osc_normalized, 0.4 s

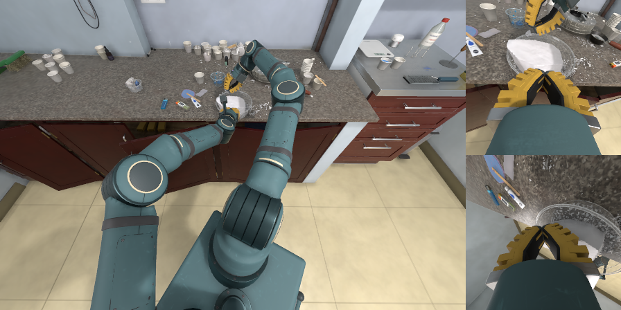R 424 -713 95, 45 41 -79, -68 -41 -61, 0. L 337 -580 86, 32 -88 -36, -93 -36 3, 0. Camera 45 -63 612, 27 -50 -82, -88 -48 0

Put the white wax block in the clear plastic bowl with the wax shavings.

[-0.175, 0.157, 0.145, -0.015, 0.182, -0.564, 0.54, 0.049, 0.460, 0.169, 0.006, 0.003, 0.003, 0.08]
